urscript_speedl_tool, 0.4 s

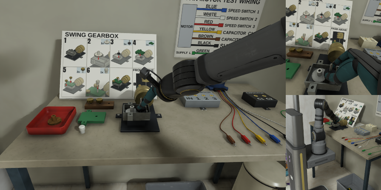R 6 252 465, -60 79 14, 24 1 97, 8, tips 13 25 104, 13 53 105, 6 38 54. Base. Camera 1179, 2 42 91, 100 -4 0

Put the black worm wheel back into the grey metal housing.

speedl(in_tool([-0.006, 0.000, 0.007, 0.00, 0.00, 0.00]), a=5)
rq_move(255)
set_thumb([0.000, 0.000, 0.000])
set_index([0.000, 0.000, 0.000])
set_middle([0.000, 0.000, 0.000])
set_base([0.000, 0.000, 0.000])
